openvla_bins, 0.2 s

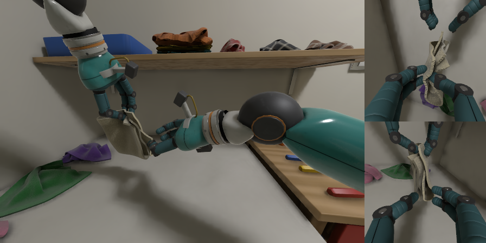R -62 44 311, -76 21 61, 48 -46 75, 24, tips 0 -21 146, 12 20 147, -12 20 146. L -153 -22 329, 10 71 69, -28 69 -67, 0, tips 0 13 144, 12 -5 146, -12 -5 146. Base. Head 3 17. Camera 1085, 0 -96 -30

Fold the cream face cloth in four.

125 129 131 128 128 128 49 128 128 128 128 128 128 128 128 128 128 128 128 128 128 128 0 128 128 128 128 128 128 128 128 128 128 128 128 128 128
